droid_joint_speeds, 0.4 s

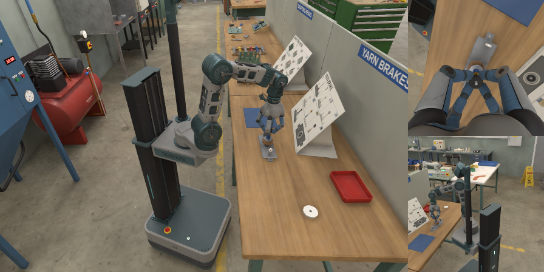R joints 31 -74 4 113 0 63 43, 440 135 112, 0 0 -100, 100 0 0, 23, tips 0 -21 156, 22 0 157, 0 21 157, -21 0 157. Torso joints 579. Base. Camera 561 -869 827, -34 72 -61, 92 40 -4

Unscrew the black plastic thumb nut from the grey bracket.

[0.05, -0.06, 0.01, -0.01, 0.02, -0.01, -2.04, 0.95, 0.000, 0.000, 0.000, 0.000, 0.000, 0.000, 0.000, 0.000, 0.000, 0.000, 0.000, 0.000, 0.000, 0.000, 0.000, 0.000]
